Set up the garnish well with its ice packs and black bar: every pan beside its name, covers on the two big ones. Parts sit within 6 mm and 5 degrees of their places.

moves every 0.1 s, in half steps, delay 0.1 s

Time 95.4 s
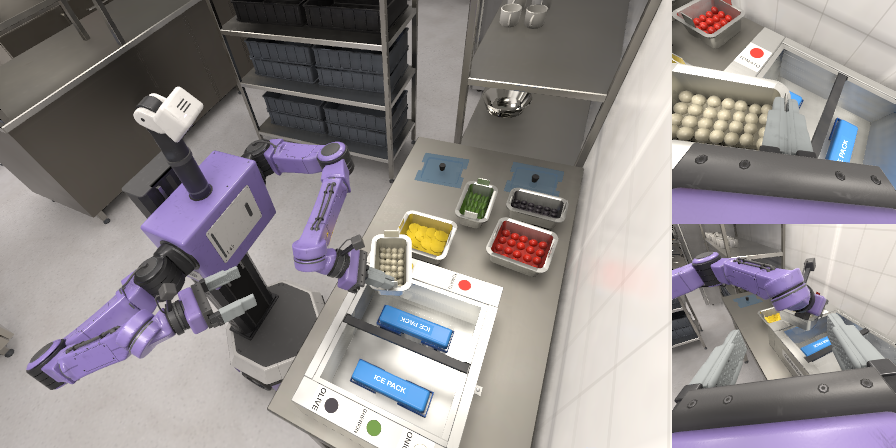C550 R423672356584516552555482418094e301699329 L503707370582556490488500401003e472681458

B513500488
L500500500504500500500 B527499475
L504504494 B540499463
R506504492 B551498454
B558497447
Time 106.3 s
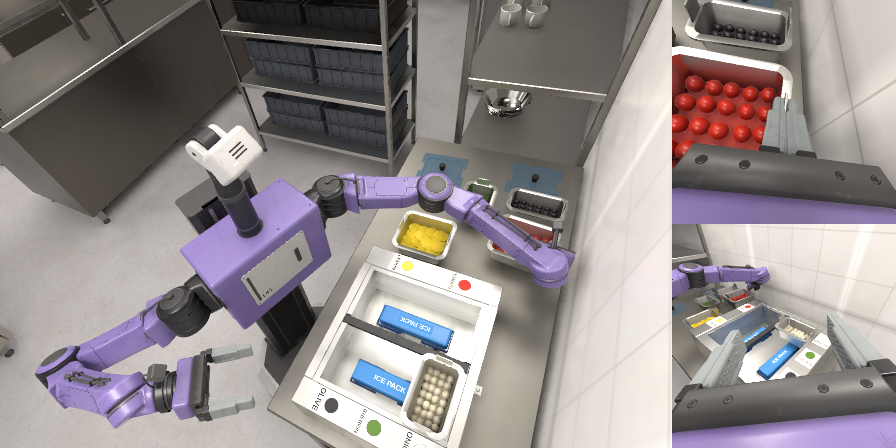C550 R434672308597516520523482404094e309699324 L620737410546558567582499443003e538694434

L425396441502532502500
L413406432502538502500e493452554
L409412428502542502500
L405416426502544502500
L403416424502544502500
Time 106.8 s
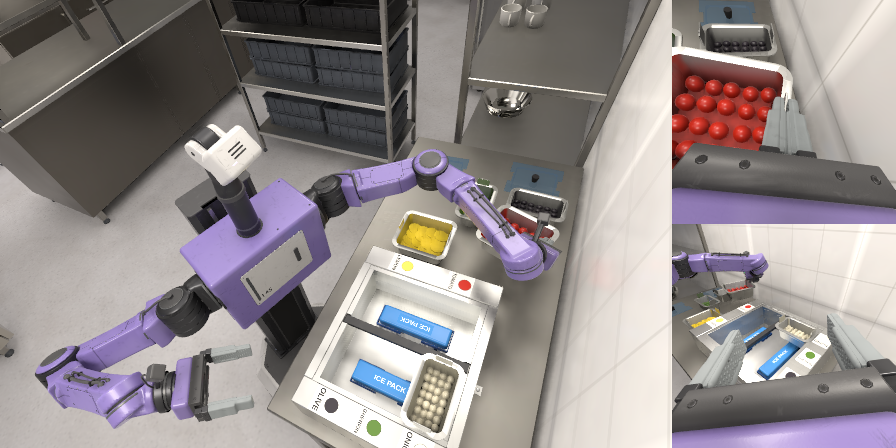C550 R434672308597516520523482404094e309699324 L604718396562558552564499424003e537684445

L399426422502544502500
L395440418502546502500
L392460414502548500500
L388476414502550500500
L388488412502552500500
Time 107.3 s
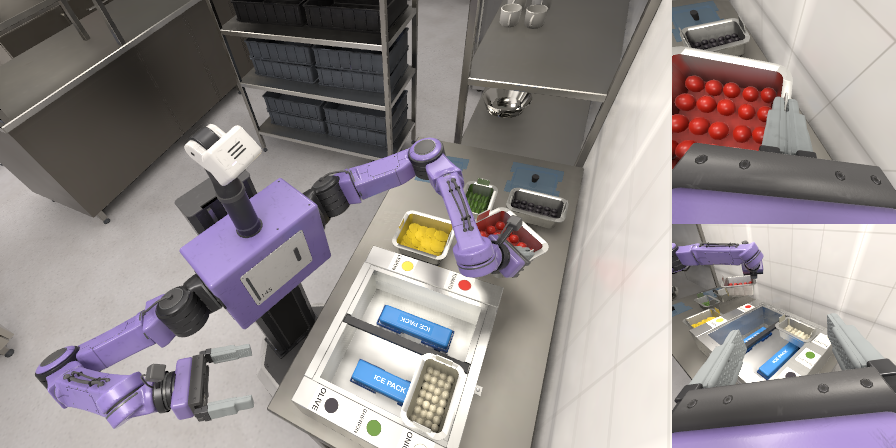C550 R434672308597516520523482404094e309699324 L583707380576559529537499407003e535678447

L386494412502552502500
L384496412502550502500
L384496412504550500500
L384498410504550500500e503502460
L382498410504552500500e503504454
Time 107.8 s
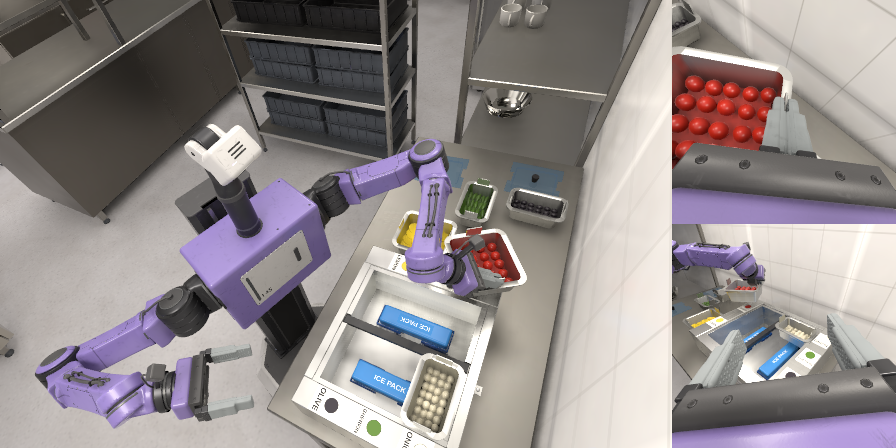C550 R434672308597516520523482404094e309699324 L560707362581559501502499400003e535677443

L382498410502552500500e501504450
L382498412502552500500
L389498418502548500500
L397498424502544498500
L409498434502538498500
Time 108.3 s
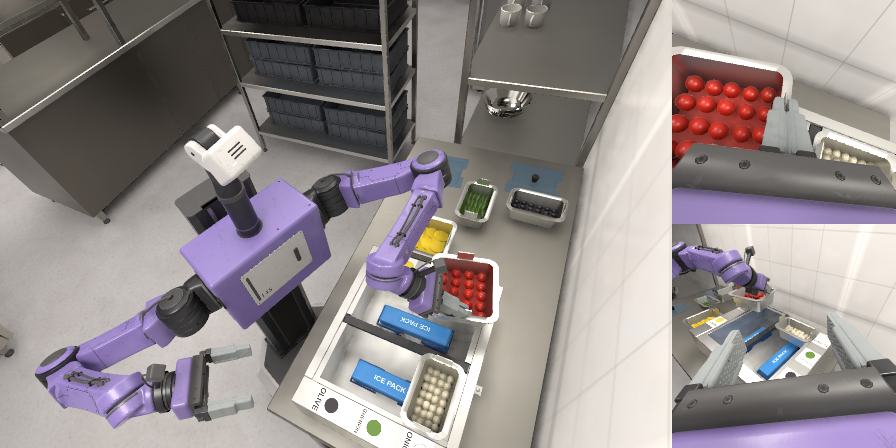C550 R433672308597516520523482404094e309699324 L538707345576559474469499405003e535678433

L423498445502532498500
L443498461502524500500
L468496477
hold
L496498498
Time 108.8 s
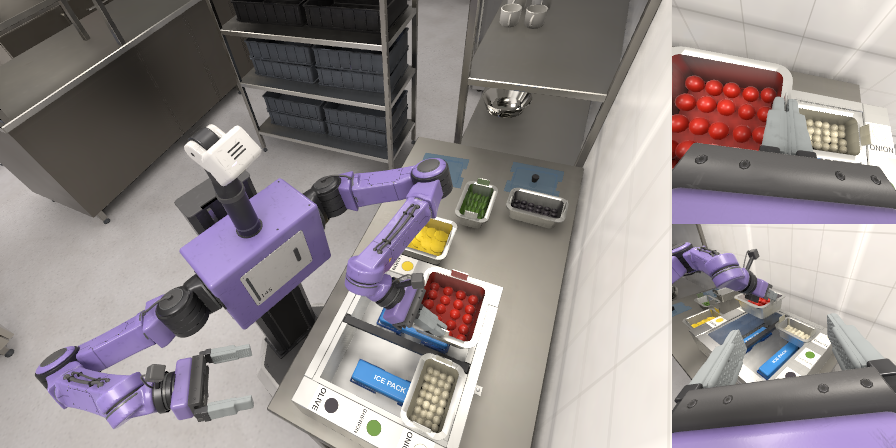C550 R433672308597516520523482404094e309699324 L527707337571559463454499411003e535678427

hold
L498498502504500496500
hold
hold
hold
L500518502502502496500
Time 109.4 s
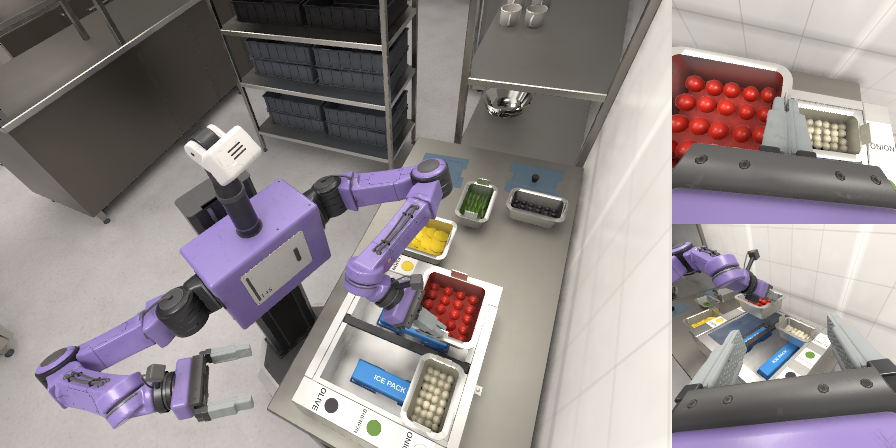C550 R433672308597516520523482404094e309699324 L527707337572559463454500411003e535678427

L500538502
L500556502504500496500
L500558502504500496500
L498556502
L498554502
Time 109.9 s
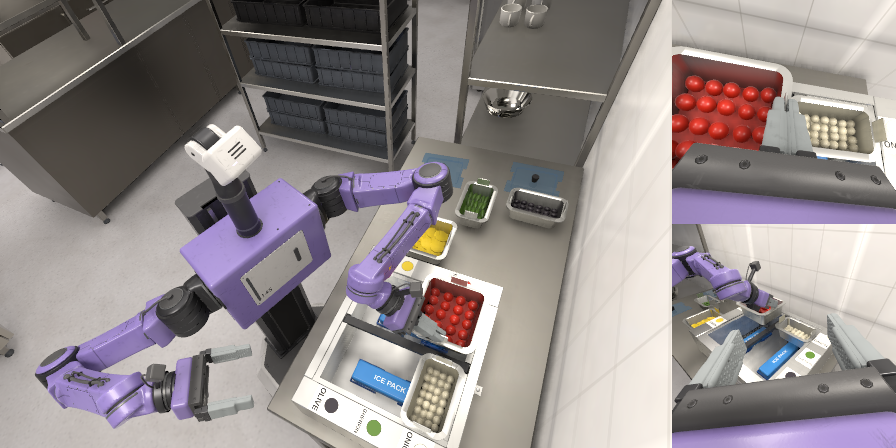C550 R434672308597516520523482404094e309699324 L527717337572558463453501412003e536682426

L498550502
L498546502
L498540502
L498536502
L500530502
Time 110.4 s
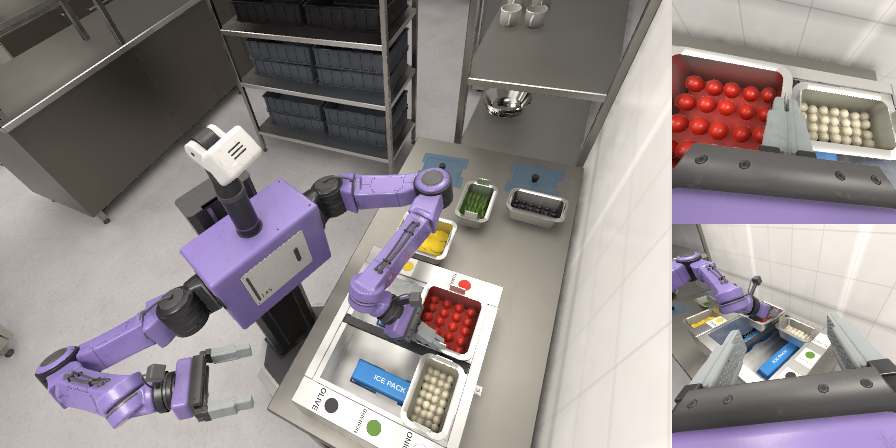C550 R434672308597516520523482404094e309699324 L527727337572558463453501412003e536686425

L498528502e504522498
L500522502e502520496
L498518502e502512498
Le500506496
L498504500
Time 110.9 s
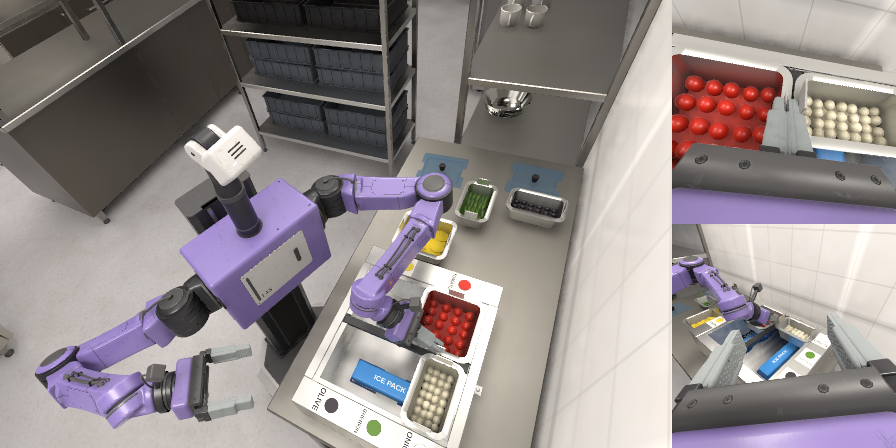C550 R434672308597516520523482404094e309699324 L527732337572558463453501411003e536690425

hold
hold
hold
L500502500500500500510
hold
hold
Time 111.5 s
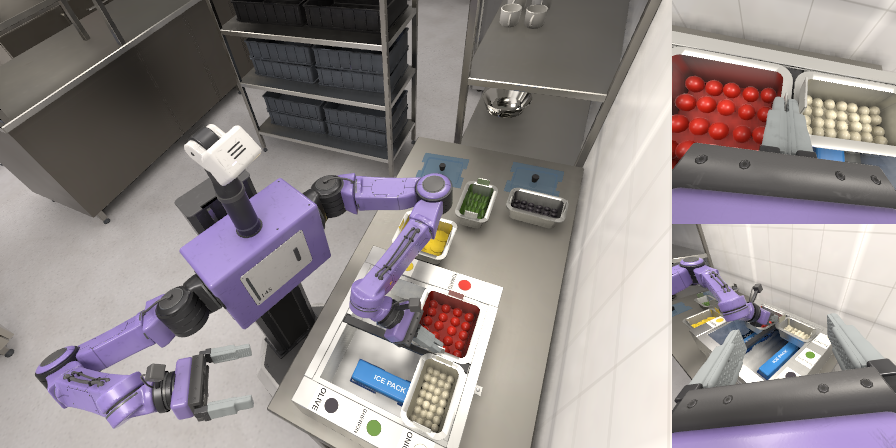C550 R433672308597516520523482404094e309699324 L527732337572558463453501412013e537691425

hold
L502484502
L502454504
L512428518500494500500
L527414542500486500500
L547426571500476500500
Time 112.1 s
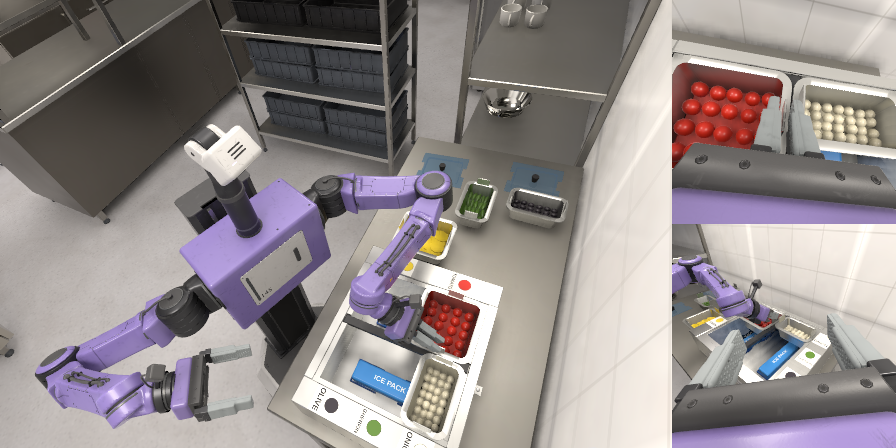C550 R433672308597516520523482404094e309699324 L528725338573558464455501411013e536686428

L566452597500466500500
L578478615500460500500
L582494625500456500500
L584500627500456500500
L582504629500456500500
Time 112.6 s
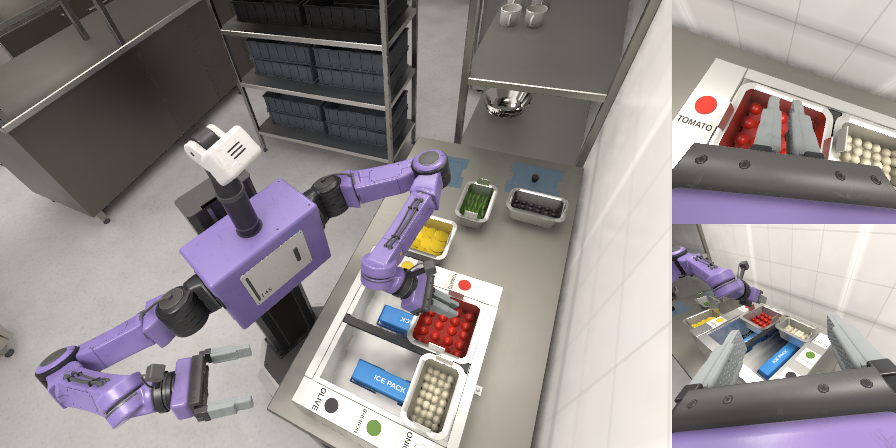C550 R433672308597516520523482404094e309699324 L542717359579558482477501403013e536682445

L582508629500456500500
L582512629500454500500
L580516627500454500500
L580520627500454500500
L580520627500456498500
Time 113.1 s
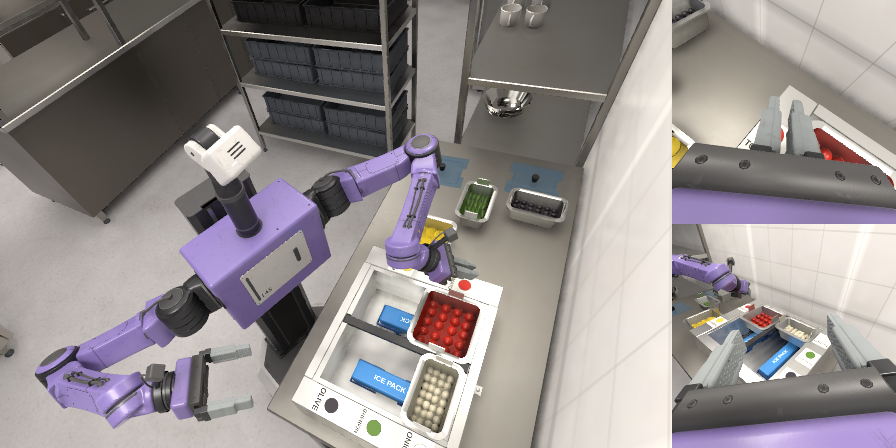C550 R433672308597516520523482404094e309699324 L559718385581558507508500400013e533686464

L580520627500456498500
L578520629500456500500
L578520627502456500500
L578522627502456500500
L578522627502456498500
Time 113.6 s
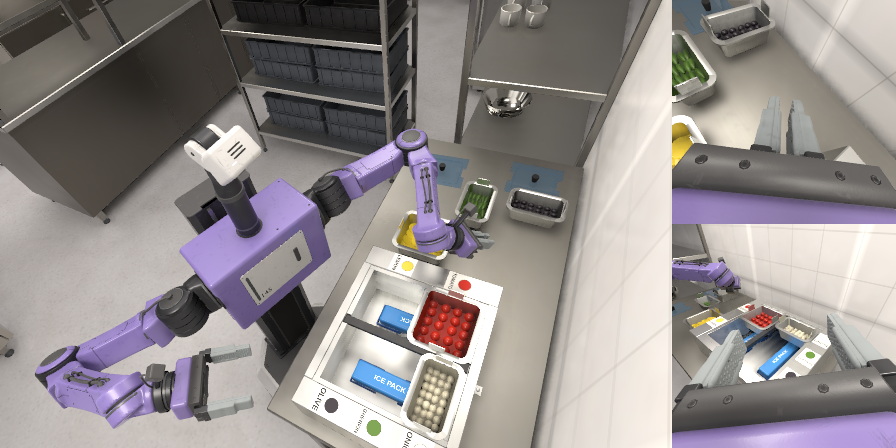C550 R433672308597516520523482404094e309699324 L573722408576558528535500406013e528692476

L578522627500456498500
L576520627500456498500
L576520627500456498500
L576520625500456500500
L576520625502456500500
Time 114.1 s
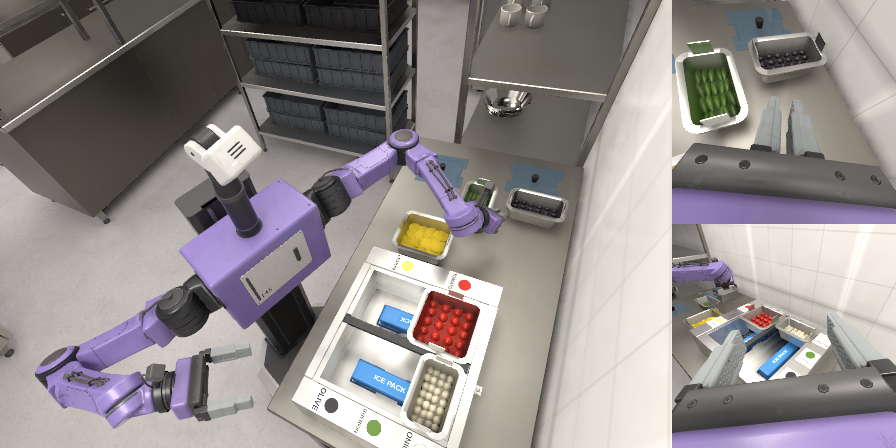C550 R433672308597516520523481404094e309699324 L590727436563558552564500423013e522698485

L574520623502456500500
L570522617502460498500
L562524607500464498500
L552528589500470498500
L541534569502476498500
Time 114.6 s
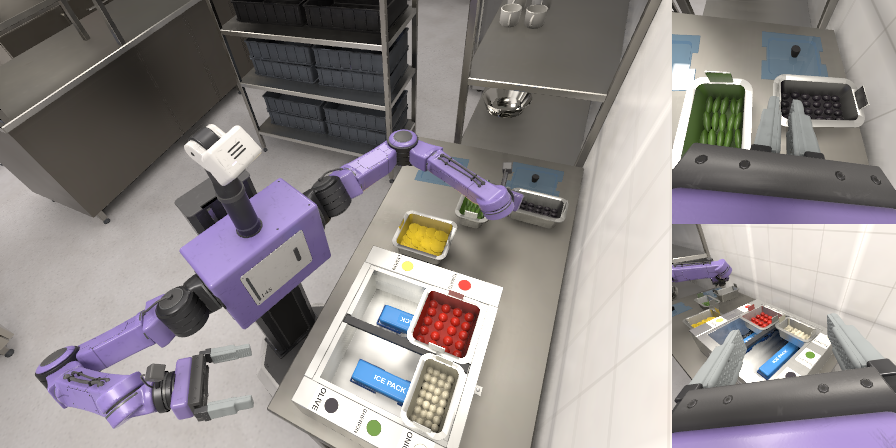C550 R433672308597516520523481404094e309699324 L604731459545558567583500444013e523698484

L529530546502484498500
L516520526
hold
hold
hold
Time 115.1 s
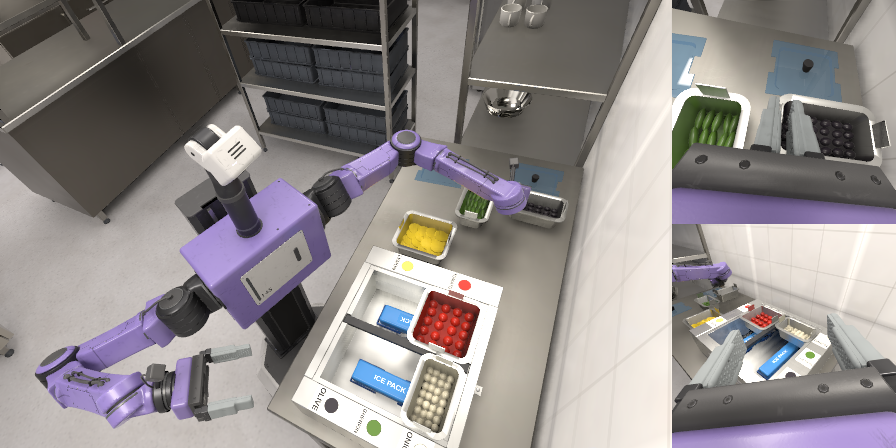C550 R433672308597516520523482404094e309699324 L609736467539558572588500452013e524697482

hold
L504514504500500500519
L506528508
L506538510
L506540508500500502500
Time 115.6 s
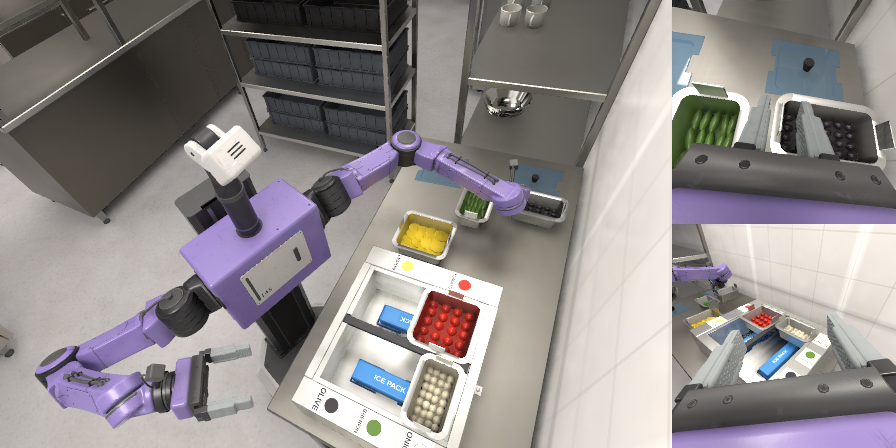C550 R433672308597516520523482404094e309699324 L610739468539558572588500452032e524697482

L504536504
L502532502
L500526502
L500522500
L500514500
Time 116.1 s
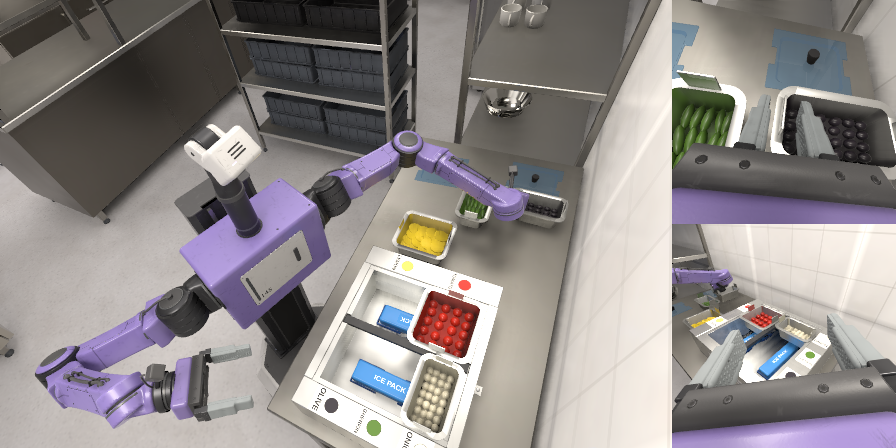C550 R433672308597516520523482404094e309699324 L610746469539558572588501452032e525697481

hold
hold
hold
L498500500500500500468
hold
hold
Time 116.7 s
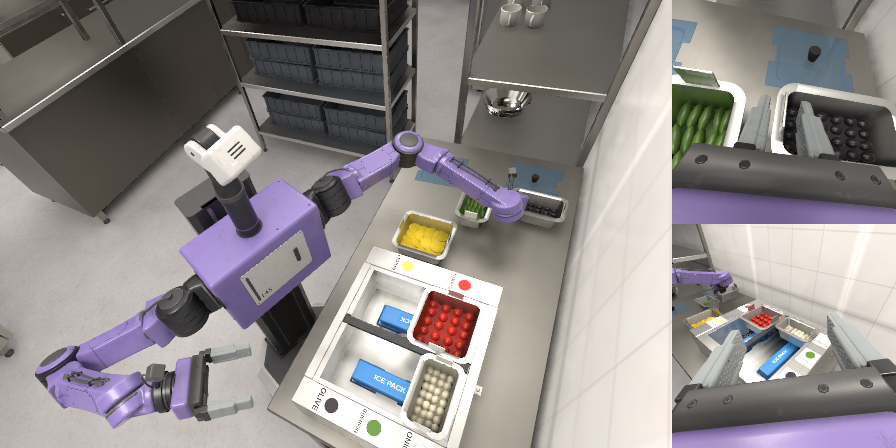C550 R433672308597516520523482404094e309699324 L610747468539558572588500452009e525697481

L500500500
L500494500
L498470496
L494438490500502500500
L481412464500510498500
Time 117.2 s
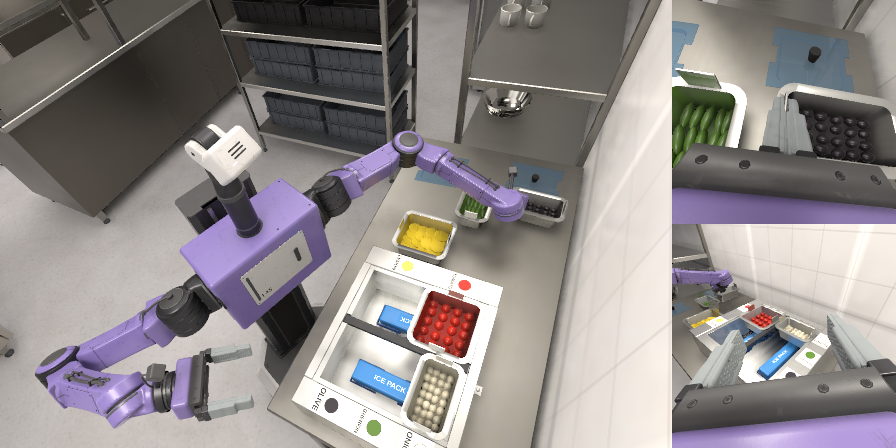C550 R434672308597516520523482404094e309699324 L610743468538558572588502452003e525697481

L465402439500518496500
L450412411500526496500
L440426393500530496500
L436440383500532498500
L434444379500534498500
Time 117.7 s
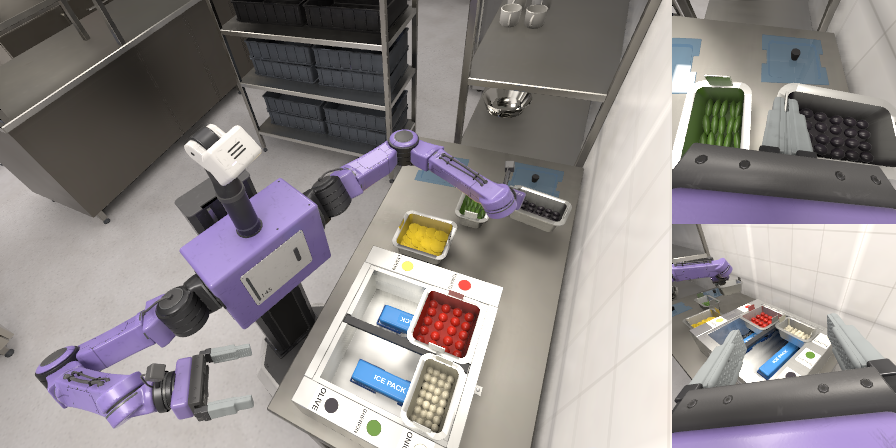C550 R434672308597516520523482404094e309699324 L601727451551558564578501437003e523697484

L432446377500534498500
L432446375498534498500
L430446375498534498500
L430446375498536498500
L430446375500536498500e525468458
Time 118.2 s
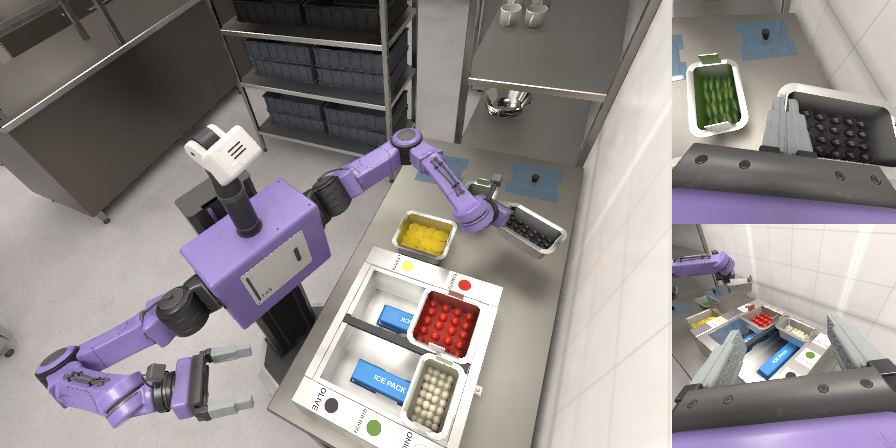C550 R434672308597516520523482404094e309699324 L587716426565558550560501420003e526692479

L430448375500536498500
L428452373500536498500
L428454371498536498500
L426458371498536498500
L426460371498536498500e517444424
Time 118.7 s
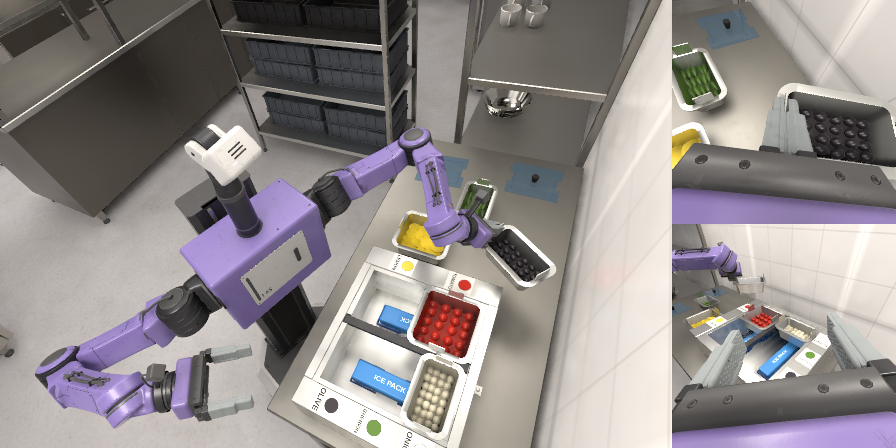C550 R434672308597516520523482404094e309699324 L573707400575558532539501408003e532684466

L426464369498536498500e513442420
L426466369498536498500
L424474367498538500500
L424480367498538500500
L422488365498538500500
